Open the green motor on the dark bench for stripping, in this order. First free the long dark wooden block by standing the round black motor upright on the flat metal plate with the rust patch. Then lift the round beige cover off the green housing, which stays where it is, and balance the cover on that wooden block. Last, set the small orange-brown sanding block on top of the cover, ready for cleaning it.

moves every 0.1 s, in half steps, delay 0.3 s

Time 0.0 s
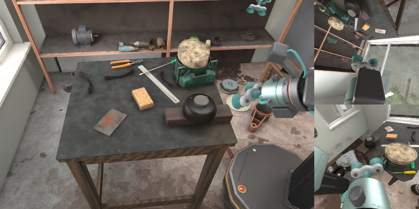C547 R604602484454550426415502553040e704558541 L550583334454567558428509431040e618511344

hold
L498502501
L496508505499502498500
L489518513494502494500e491502505
L480532522491504491500e488504507
L474546532489506488500e480506509
L472558540485510485500e472508511
L470568549482512485500e467510516
L470576557480512484500e462512518
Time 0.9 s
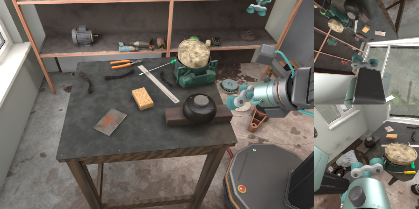C547 R604602484454550426415502553040e704558541 L548587337457571556427510432040e616512345

L473584567476514481500e461514521
L479586575474516482500e460516522
L487588580473518483500e459520525
L496586584473520485500e458522527
L504582587473522488500e460522527
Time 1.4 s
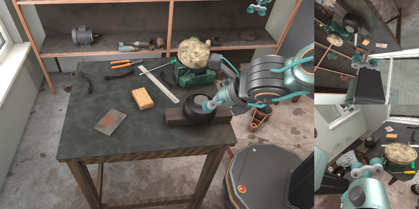C547 R604602484454550426416502553040e704558541 L540606351475585547422511439040e607515349

L511576587472522490500e462522526
L517566586473522492500e463524525
L524556585477522495500e468524524
L528546580478522498500e470522523
L531536574481520499500e472522520
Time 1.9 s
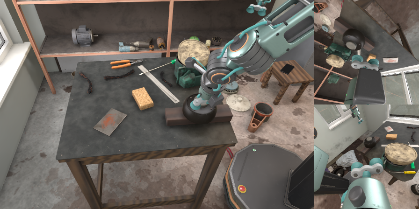C547 R604602484454550426416502553040e704558541 L539628373494596527413508452040e595521355

L532526567484518500500e475520516
L530518559487518500500e478520514
L527512549489514501500e482516512
L525508541491512500500e485514510
L520504532494510501500e489512508
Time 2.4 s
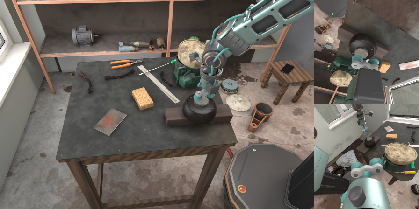C547 R604602484454550426416502553040e704558541 L546640394501600508405503468040e587527361

L514502522496506502500e491508505
L508500511498504501500e495504503
L503500505e498502501
Le500502500
hold
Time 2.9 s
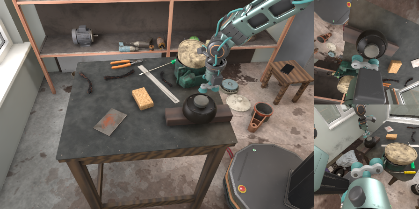C547 R604602484454550426415502553040e704558541 L552642404500600501402500478040e584530364

hold
L502516499500500500460
L501534497
L501544497
L499544498
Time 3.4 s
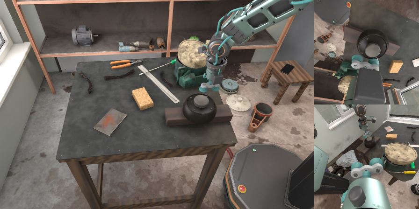C547 R604602484454550426415502553040e704558541 L552642405500600500402500479040e584531364

L502538499
L502530499
L502524499
L500518500
L500512500
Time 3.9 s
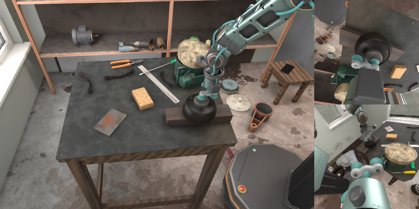C547 R604602484454550426416502553040e704558541 L552653404500600500402500479000e578536367

L500516500
hold
hold
L500506500
L498494501
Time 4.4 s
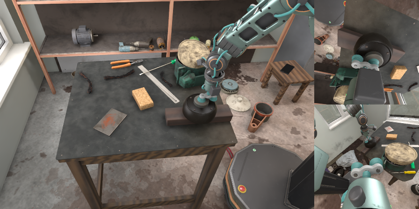C547 R605602484454550426415501553040e704558541 L552655404498600500402498479000e577538369

L493476499
L483456498501502497500
L459446495501504502500
L436444492500508504500
L414458488501512506500
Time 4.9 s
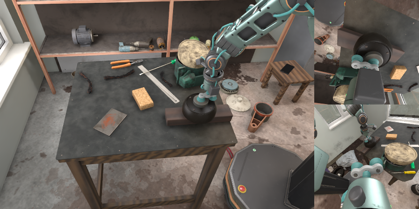C547 R604603484455550426416502553040e704558541 L551654404499600500402499479000e578538368

L399474487501514506500
L396488484499514507500
L396492484500514509500
L398494485500514509500
L397494483500514509500
